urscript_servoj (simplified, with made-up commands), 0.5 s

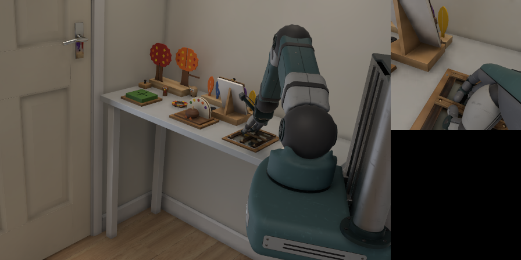R joints 79 64 77 -2 51, 229 -700 13, 50 -14 -85, -46 -88 -13, 3, tips 18 34 106, 18 58 108, 7 44 68. Torso joints 606. Base. Camera 128 915 681, 17 -91 -39, -97 -22 9
servoj([1.3838, 1.1084, 1.3469, -0.0264, 0.8874])
rq_move(248)
set_thumb([0.018, 0.034, 0.106])
set_index([0.018, 0.058, 0.108])
set_middle([0.007, 0.044, 0.068])
set_torso([0.606])
set_base([0.000, 0.000, 0.0000])

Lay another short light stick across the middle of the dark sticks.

servoj([1.3834, 1.1083, 1.3477, -0.0267, 0.8877])
rq_move(239)
set_thumb([0.018, 0.030, 0.106])
set_index([0.018, 0.062, 0.108])
set_base([0.000, 0.000, 0.0003])
